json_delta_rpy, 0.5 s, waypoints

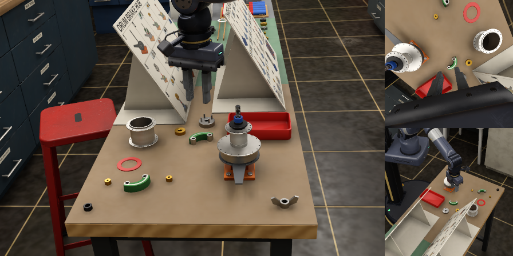R 491 -386 130, 1 -1 -100, 78 -63 2, 30. Camera 682 545 573, -16 -86 -48, -97 22 -7

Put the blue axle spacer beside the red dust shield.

{"arm": {"position": {"x": -42.4, "y": 91.2, "z": 59.5}, "rotation": {"roll": 0.6, "pitch": 0.3, "yaw": -54.6}}}
